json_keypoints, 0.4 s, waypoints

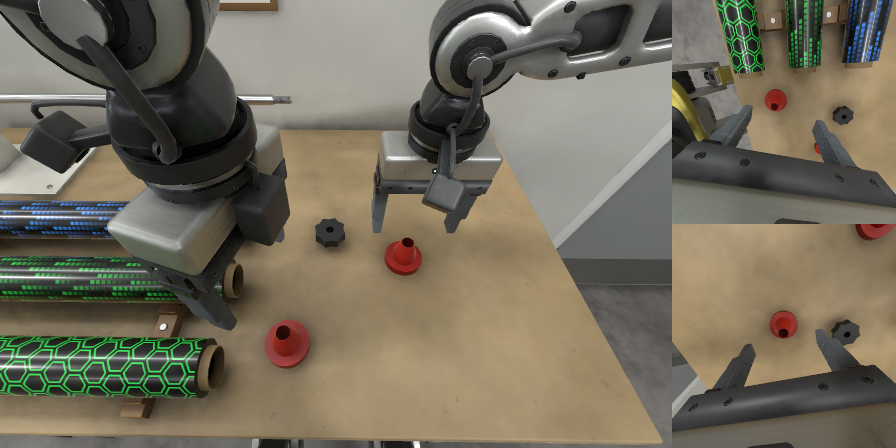R 357 -102 96, 0 0 -100, 0 100 0, 85. L 253 80 152, 0 1 -100, 95 -32 0, 85. Base. Head 0 51. Camera 116 0 388, 63 0 -78, 0 -100 0
{"right": {"points": [356.6, -101.7, 215.8, 356.7, -154.3, 95.8, 357.0, -49.3, 95.7]}, "left": {"points": [253.1, 79.0, 272.3, 303.1, 63.0, 152.4, 203.7, 96.7, 152.3]}, "base": [0.0, 0.0, 0.000], "head": [0.001, 0.889]}

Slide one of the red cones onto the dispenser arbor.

{"right": {"points": [356.3, -101.6, 196.6, 356.3, -154.2, 76.6, 356.5, -49.2, 76.5]}, "left": {"points": [233.2, 63.6, 245.6, 286.1, 61.3, 125.8, 181.2, 66.2, 125.4]}, "head": [0.002, 0.887]}
